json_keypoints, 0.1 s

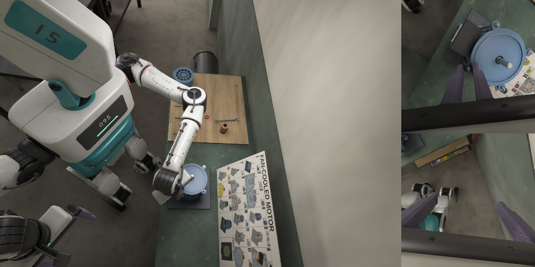R 309 -315 357, 0 0 -100, 0 -100 0, 128. L 454 -20 178, 5 17 -98, 30 94 17, 19. Base. Camera 556 -173 1019, -17 44 -88, 85 51 9
{"right": {"points": [308.6, -315.0, 477.0, 308.8, -241.0, 357.0, 308.6, -389.0, 357.1]}, "left": {"points": [448.9, -40.3, 296.4, 460.2, -1.7, 181.6, 448.4, -38.7, 174.8]}, "base": [0.0, 0.0, 0.000]}

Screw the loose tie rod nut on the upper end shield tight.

{"right": {"points": [308.6, -315.0, 477.1, 308.8, -241.0, 357.1, 308.6, -389.0, 357.1]}, "left": {"points": [449.2, -40.1, 295.3, 450.2, -0.7, 180.3, 457.7, -38.9, 174.0]}}
